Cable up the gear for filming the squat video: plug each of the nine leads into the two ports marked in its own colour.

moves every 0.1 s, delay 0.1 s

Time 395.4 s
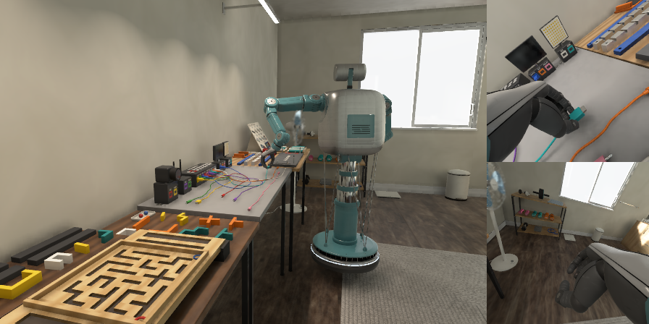C510 R731564926470591530571500571009t518530606i518564608m506543574e767558845 L543599751507599512595497470010t515466624i521437625m505444625e548503783

hold
L499497501501498500500
L497492503501496500500
L495486507502492499500
L493481511503488499500
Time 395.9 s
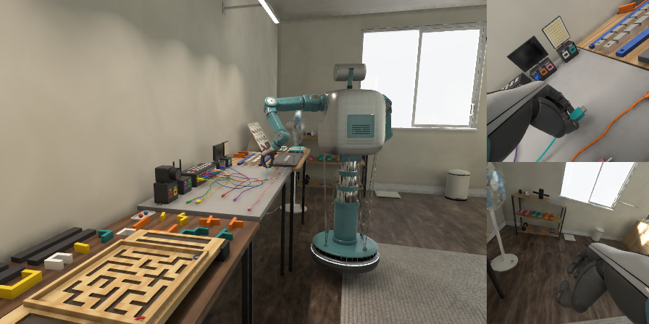C510 R731564926470591530571500571009t518530606i518564608m506543574e767558845 L542597752506599514596498474010t515466624i521437625m505444625e548501786

L491478513503485500500
L490477514503483500500
L489480515504482500500t502481493i500512496m500507497
L489483516504481500500t502479492i499514495
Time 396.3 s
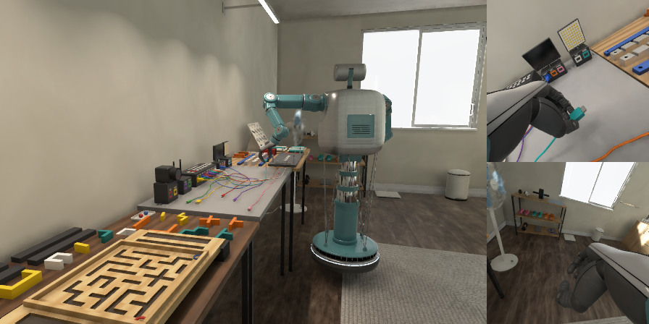C510 R731564926470591530571500571009t518530606i518564608m506543574e767558845 L538587758503598520600498496010t515466624i521437625m505444625e548493796

L489486516503481500500t502477491i499515495m500508496
L489487516502482501500
L489489517502482501500
L489491517502481501500
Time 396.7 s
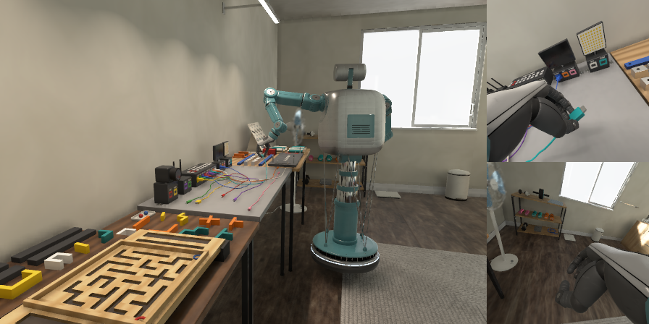C510 R731564926470591530571500571009t518530606i518564608m506543574e767558845 L533581765496597524597498524010t515466624i521437625m504444625e550484805

L489495517501481501500t502479492i500514495m500507497
L489498518500482501500t502477491i499515494m500508496
L488501519500482500500
L487503519499481500500t502480493i499513496m500507497
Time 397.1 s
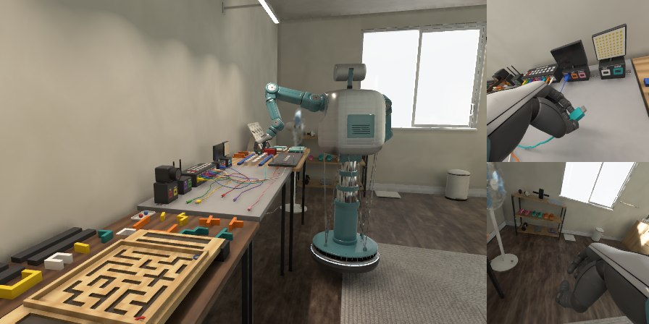C510 R731564926470591530571500571009t518530606i518564608m506543574e767558845 L527580774488597523585499553010t515466624i520437625m504445625e553476813

L487503519499481500500t503478492i500514495m501508497e509488517
L487503519499482500500t503477491i500515495
L487505521499482499500
L485508522498482499500
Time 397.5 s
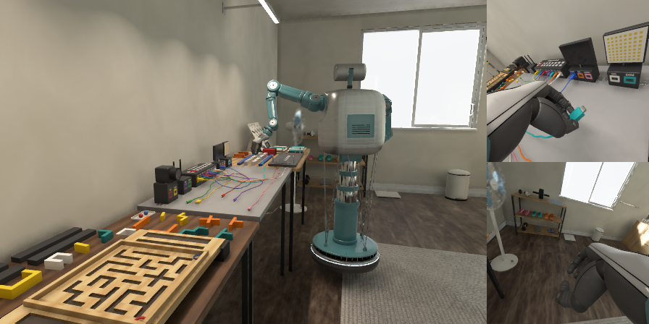C510 R731564926470591530571500571009t518530606i518564608m506543574e767558844 L522581782483597517568499574010t515466624i521437625m505444626e557473822

L483512525498483498500t502479492i499514495
L481517528498484497500t503477491i499516495
L479521529497485497500
L478523529497487496500
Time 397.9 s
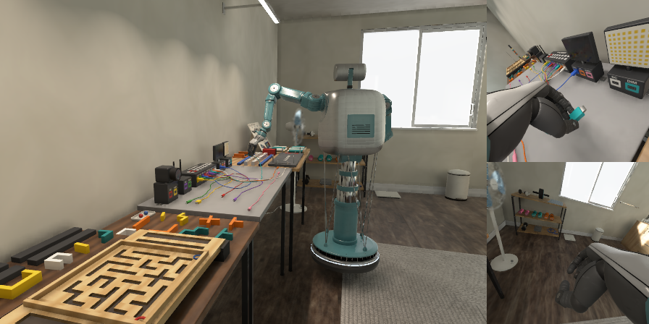C510 R731564926470591530571500571009t518530606i518564608m506543574e767558844 L513588793483598509548500588010t515466624i521437626m505445625e564484840

L480523524498490496500m500509496
L482519517499494497500
L485514510499497499500
L487510505
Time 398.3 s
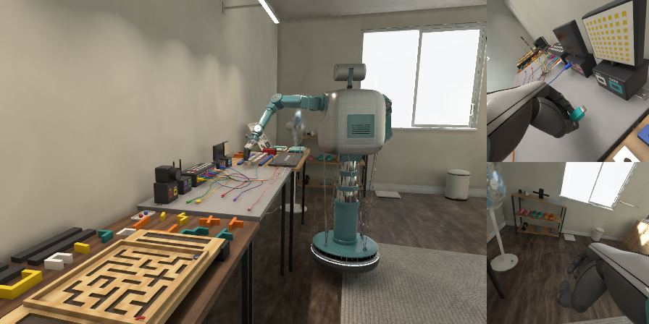C510 R731564926470591530571500571009t518530606i518564608m506543574e767558844 L506596801486599506539500592009t515466624i521438626m505445625e568499847

L491506503t502479493i500514495m500508497
L495504501t501483494i500512496m500506497
L498502500
L499500500t502482494m500507497
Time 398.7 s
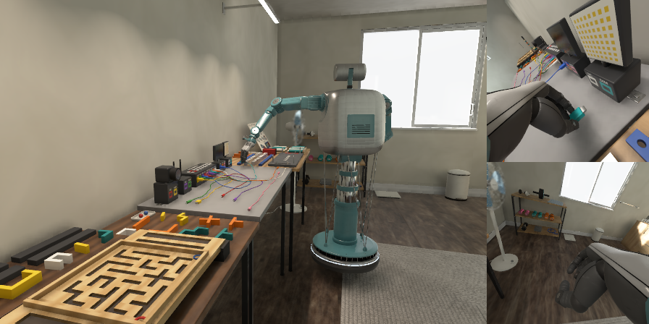C510 R731564926470591530571500571009t518530606i518564608m506543574e767558844 L503599802486599505539501592010t515466624i521438626m504445626e568503846

hold
hold
hold
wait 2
L495500501500499500500
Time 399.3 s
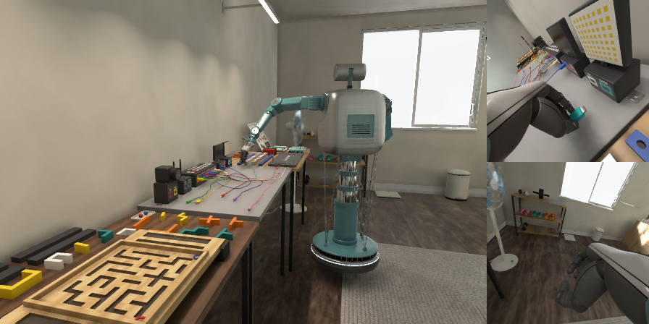C510 R731564926470591530571500571009t518530606i518564608m506543574e767558844 L503599802486599505539501592010t515466624i521438626m504445626e568503846

L489500503500498500500
L481499505500497500500
L476499506500497500500
L477499506500498500500t502481494i499513496
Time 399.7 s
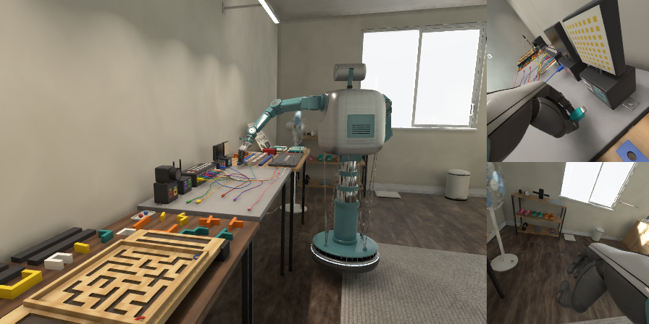C510 R731564926470591530571500571009t518530606i518564608m506543574e767558844 L496598804486599505535501594010t515466624i521438626m504445626e566507844

L480499506500498500500t502478492i499514495m501508496
L485499504t502480493i499513495
L490500503t502482494i499512496m500507497
L493500502
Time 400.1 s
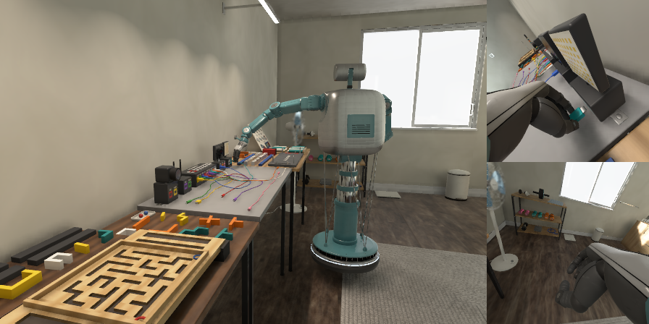C510 R731564926470591530571500571009t518530606i518564608m506543574e767558844 L489598806486599504533501594010t515467624i521438625m504445626e564511840

L495500501
L496500501i500512496
Lt503479493i500513496
Lt504477492i500515495m501508496
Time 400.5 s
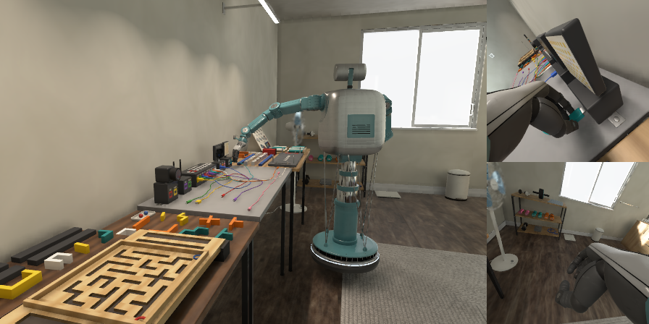C510 R731564926470591530571500571009t518530606i518564608m506543574e767558844 L488598806486599504533501594010t513467624i521438626m503445626e564512839

L497500502t504475490i500516494m501509495
hold
Li499516494m501509496
hold
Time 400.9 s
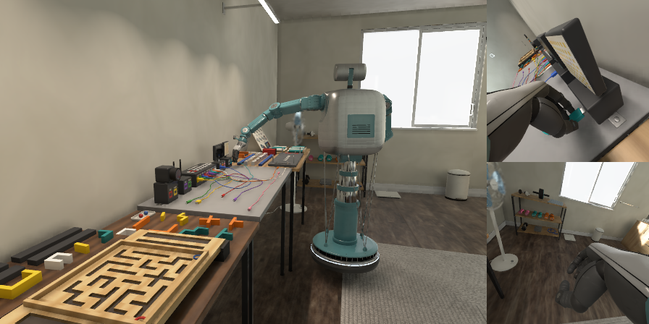C510 R731564926470591530571500571009t518530606i518564608m506543574e767558844 L488598805486599504533501594009t513466624i521438626m503445625e563512839

hold
L499500501
L502500501
L502501501
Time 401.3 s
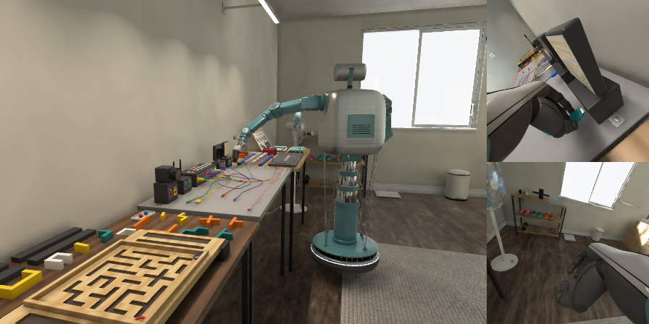C510 R731564926470591530571500571009t518530606i518564608m506543574e767558844 L489598806486599505533501594009t514466624i521438626m503445626e564511840

L502501501t503478492i500514495m501508496
L500501500t503482494i500511496m501507497
L497501501
L496500501
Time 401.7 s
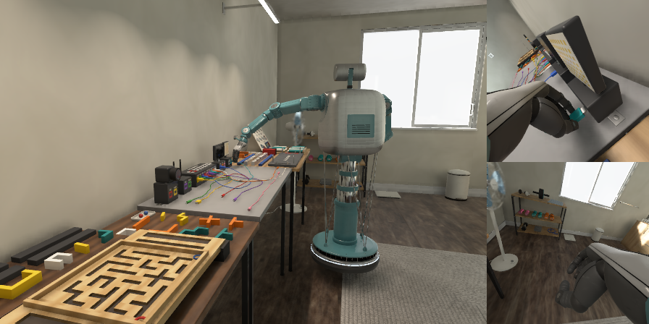C510 R731564926470591530571500571009t518530606i518564608m506543574e767558844 L489599806486599504533501594010t514467625i522439625m504445626e564512840

L496500501t503480493i499512496
Lt504478492i499513495m501508496
Lt504475491i499515495m501509496
L497499502t505474490i499516494m501510495
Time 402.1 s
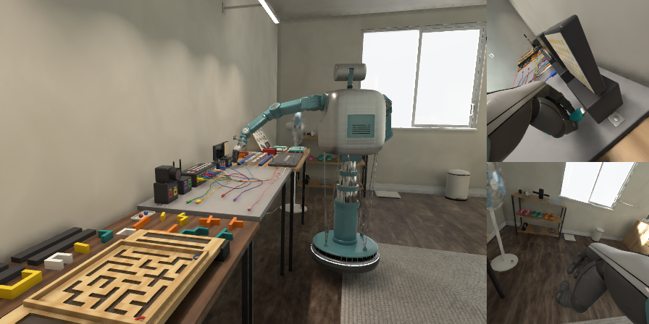C510 R731564926470591530571500571009t518530606i518564608m506543574e767558844 L488599806486599504533501594010t513467624i522439625m504445626e564512839

Lm500510495
hold
hold
L499500501
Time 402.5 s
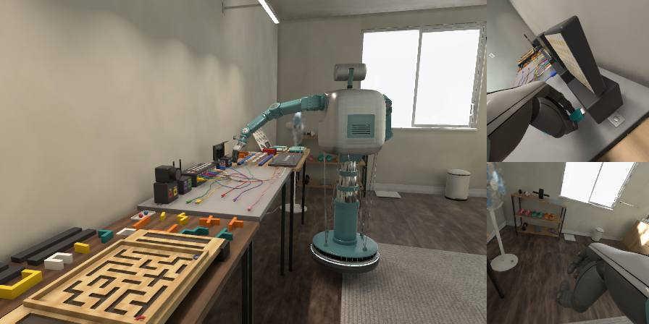C510 R731564926470591530571500571009t518530606i518564608m506543574e767558844 L488599806486599504533501594009t513467624i522439625m504445626e564512839

L501499501
L501499502
L499499503
L497499502t503481494i499511496m501507497
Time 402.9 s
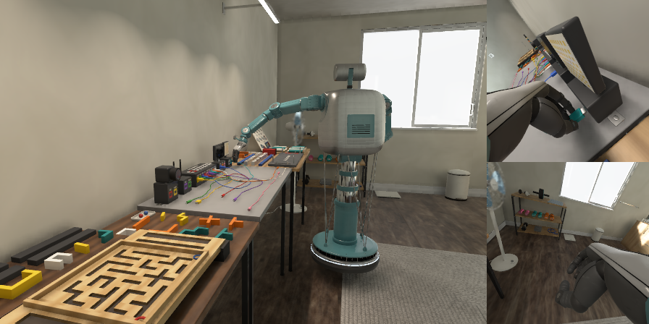C510 R731564926470591530571500571009t518530606i518564608m506543574e767558844 L489598806486599504533501594009t513467624i522439625m504445626e564511840

L496499502t504479493i499512496m501508497
Lt504476492i499514495m501509496
Lt505474490i499516494m501510495
hold
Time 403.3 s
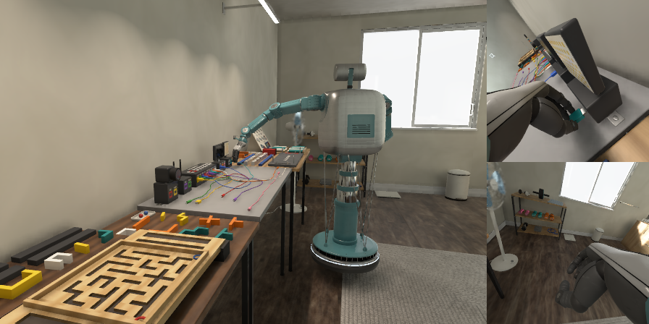C510 R731564926470591530571500571009t518530606i518564608m506543574e767558844 L489598806486599504533501594010t513467625i522439625m504445626e564512840

Lm500510495
Li498515494
hold
hold
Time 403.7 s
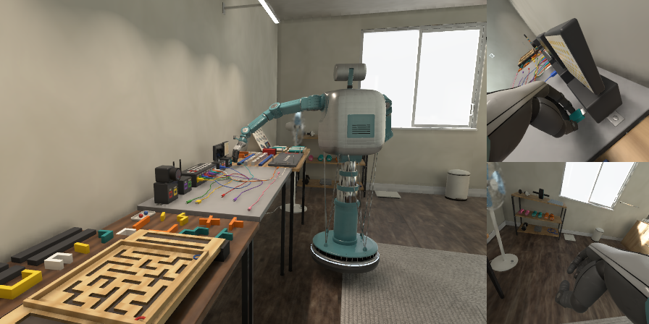C510 R731564926470591530571500571009t518530606i518564608m506543574e767558844 L488598806486599504533501594009t512467625i521439625m504445626e564512840

hold
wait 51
L499500501
L501499501
L502499500500499501500
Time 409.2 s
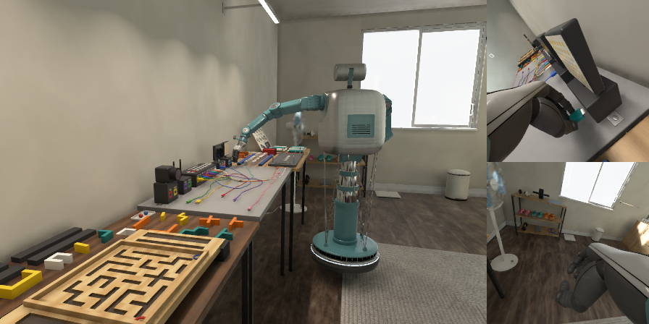C510 R731564926470591530571500571009t518530606i518564608m506543574e767558844 L489598806486599504533501594009t513467625i521439625m504445626e564511840

L503499498500498500500
L503500497500497500500t504477492i499514495m501509496
L502499498500496500500t504481494i499511497m501507497
hold
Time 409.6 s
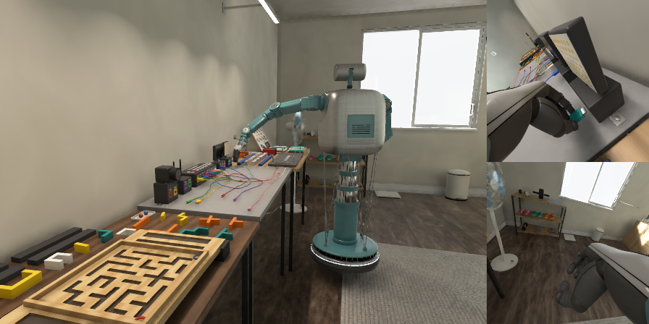C510 R731564926470591530571500571009t518530606i518564608m506543574e767558844 L490598806485599504529501596010t514467625i521438626m504445626e564511841

L500500500i499512496
Lm500508497
hold
hold
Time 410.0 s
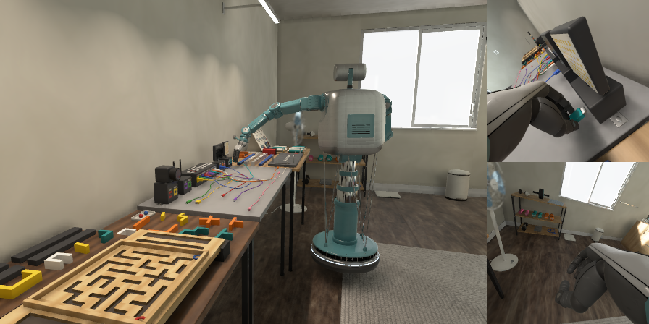C510 R731564926470591530571500571009t518530606i518564608m506543574e767558844 L490598806485599504529501596010t514467625i521439626m504445626e564511841

hold
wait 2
L499501500
L499502500
L498502500
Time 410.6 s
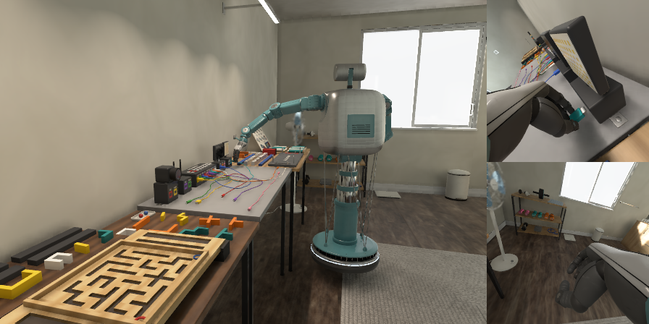C510 R731564926470591530571500571009t518530606i518564608m506543574e767558844 L489598806485599504529501596010t514467625i521439626m504446626e564512840

L497501501
L496500501
L496500501
L497500501
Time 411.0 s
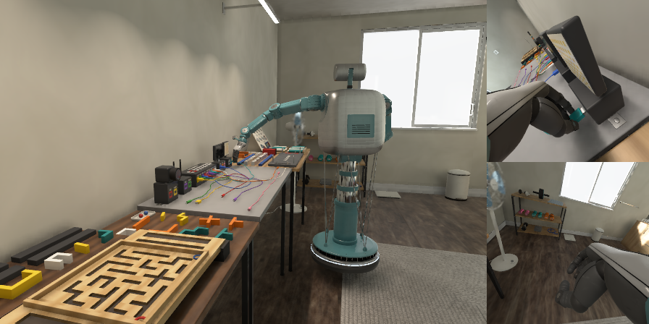C510 R731564926470591530571500571009t518530606i518564608m506543574e767558844 L488599806486599504529501596010t514467625i521439626m504445626e564513839

L496500502t504477492i500514495m501508496
Lt504475491i500515494m501509495
Lt505473490i500517494m501510495
hold
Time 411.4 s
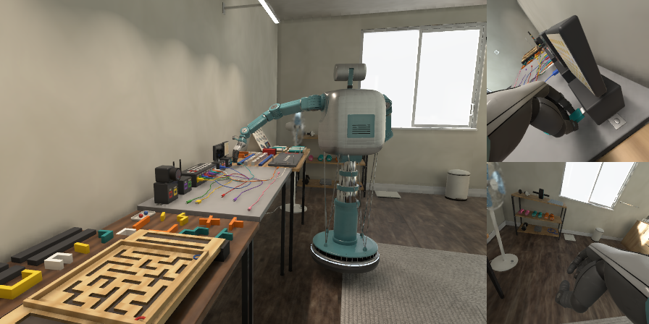C510 R731564926470591530571500571009t518530606i518564608m506543574e767558844 L488599806486599503528501596009t513467625i522439626m504445626e563513839

hold
hold
hold
L497499504
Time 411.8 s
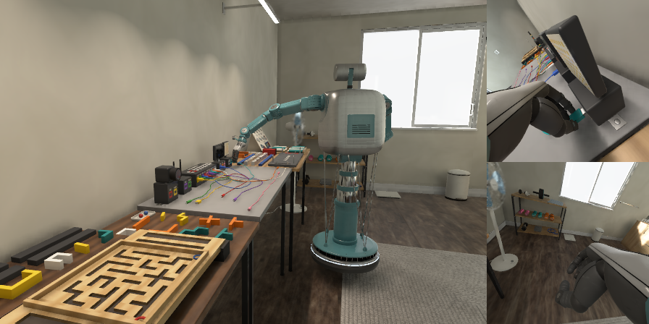C510 R731564926470591530571500571009t518530606i518564608m506543574e767558844 L488599805486599503528501596009t513467625i522439626m504445626e563513839

L498499505
hold
hold
hold
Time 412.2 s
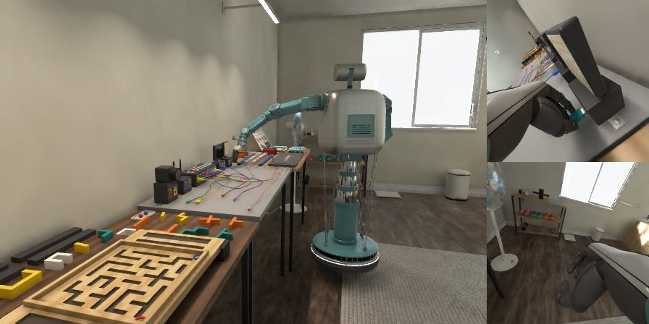C510 R731564926470591530571500571009t518530606i518564608m506543574e767558844 L488599806486599503528501596009t513467625i522439626m504445626e564513839

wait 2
L497499505500499501500
L497498505500498501500
L496498506501498501500
L495499506501498501500
L494499506
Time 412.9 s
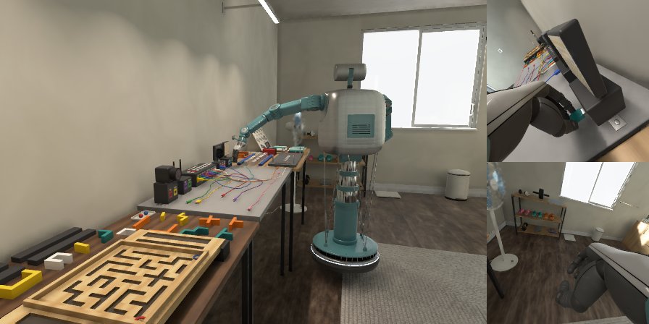C510 R731564926470591530571500571009t518530606i518564608m506543574e767558844 L488598806486599502524501597009t513466625i522439626m504445626e563514838

L494499507501500501500
L494499507501500501500
hold
hold
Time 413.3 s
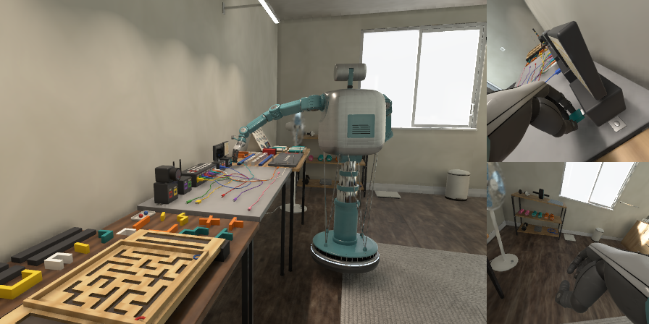C510 R731564926470591530571500571009t518530606i518564608m506543574e767558844 L488598806486599502522501597009t512466625i522439626m504444626e563515838

hold
hold
L496500505501503502500
L497501504501504502500
L498501503501504501500
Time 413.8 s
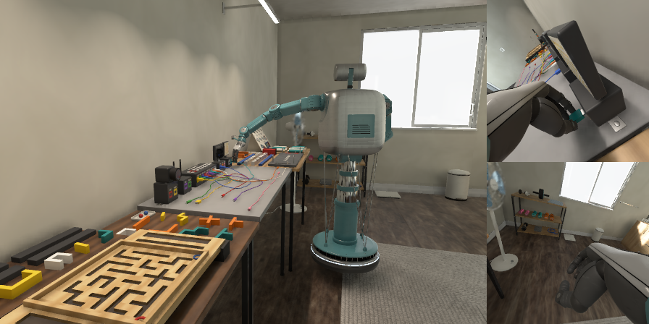C510 R731564926470591530571500571009t518530606i518564608m506543574e767558844 L488598806486599502525501597009t512466625i522439626m504444626e563514838

L499501503501504501500
L499501503501503501500
L498502504
L497501504
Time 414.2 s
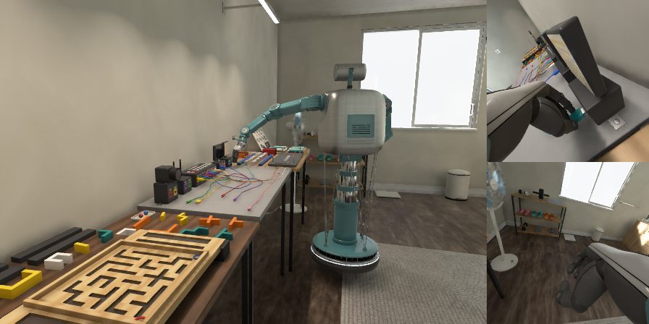C510 R731564926470591530571500571009t518530606i518564608m506543574e767558844 L488599806486599503527501596009t513466625i523439626m504445626e564514839

L496500505
L496500505
hold
hold
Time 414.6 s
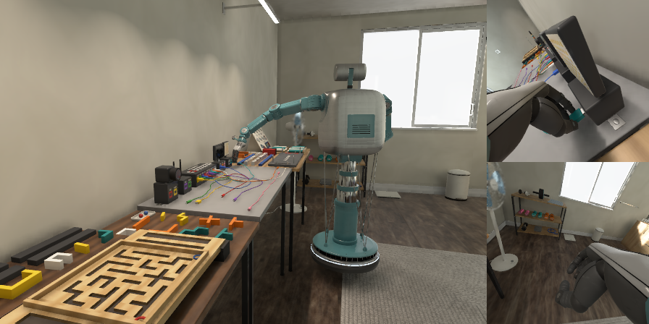C510 R731564926470591530571500571009t518530606i518564608m506543574e767558844 L488599806486599503527501596009t513466625i523439626m504445626e563514838

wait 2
L496500505501501500500
L496499506502500500500
L495499507501499501500
L494499507499498502500
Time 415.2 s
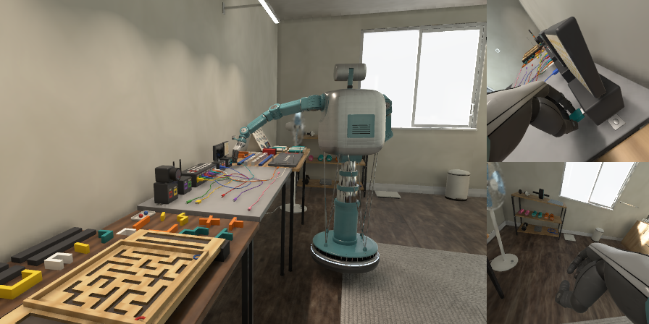C510 R731564926470591530571500571009t518530606i518564608m506543574e767558844 L488599806486599503526500597009t513466625i522438626m504445626e563514838

L494499507
L494500507500501501500
L494500506
hold
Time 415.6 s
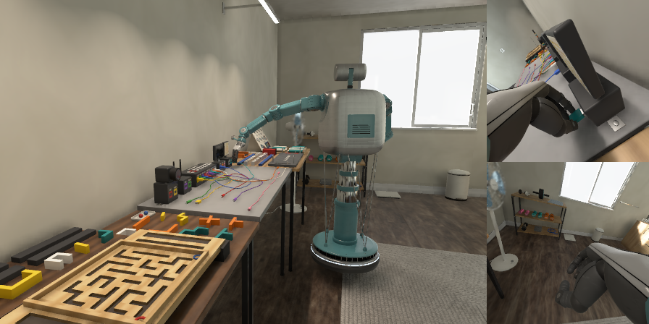C510 R731564926470591530571500571009t518530606i518564608m506543574e767558844 L488599806486599501524502597009t513466625i522438626m504445626e563515838

hold
L493499506
L492499506502501501500
L491499506
L491500507501502502500
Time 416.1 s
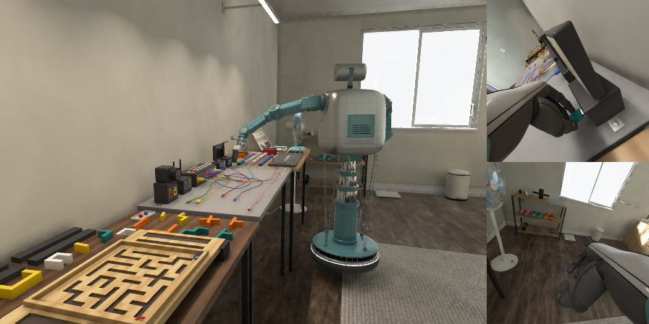C510 R732564926470591530571500571009t518530606i518564608m506543574e767558844 L487598806487599502523501597009t512466625i522439626m504445626e563515837

L491500507500502502500
hold
hold
hold
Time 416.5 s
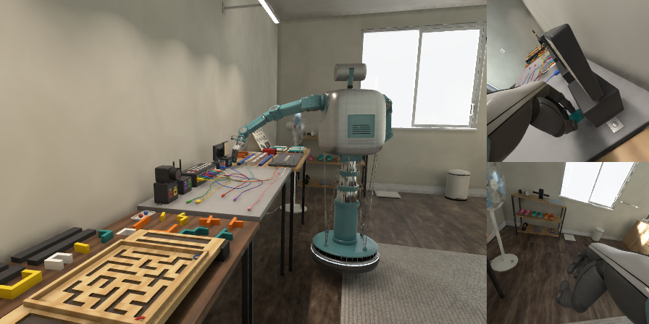C510 R732564926470591530571500571009t518530606i518564608m506543574e767558844 L487598806487599501524502597009t512466625i522439626m504445626e563516837

hold
L492500507
L491500507
L490500507
L489501508
L489501508
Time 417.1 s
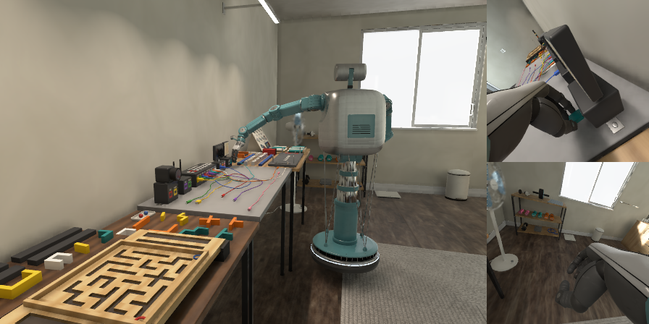C510 R732564926470591530571500571009t518530606i518564608m506543574e767558844 L486598807486599501524502597009t512466625i522439626m504445626e562516836

L491501507
hold
hold
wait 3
L497500504t506476491i498515494m501509496
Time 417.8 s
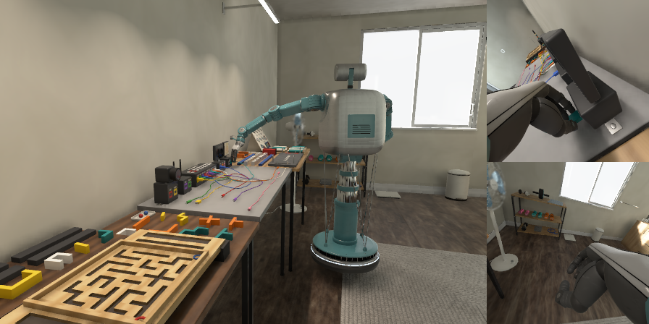C510 R732564926470591530571500571009t518530606i518564608m506543574e767558844 L486598807487599501524502597009t512466625i522439626m504445626e562517835

L502499501t504488496i498507497m501501498
L503500499t503501499i499499499m500492499
L503499498t502506499i500496499m500490499
L503499497t502507500i500496499m500490500
